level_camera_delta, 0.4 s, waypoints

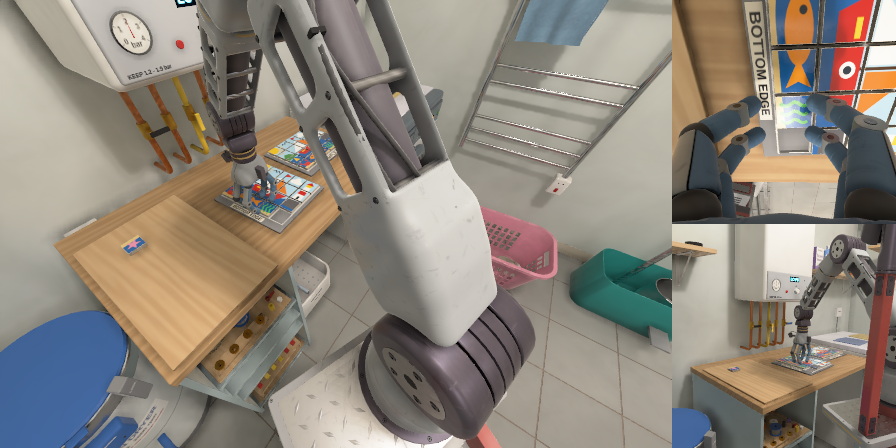R -223 488 520, 0 100 1, 52 -1 85, 43, tips 18 -29 146, 18 30 147, -18 30 147, -18 -28 146. Base. Camera 1345, 0 75 66, 100 0 0

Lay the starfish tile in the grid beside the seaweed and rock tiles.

R361490444499504500499t500500500i500499500m500499500r500500500 B500500500
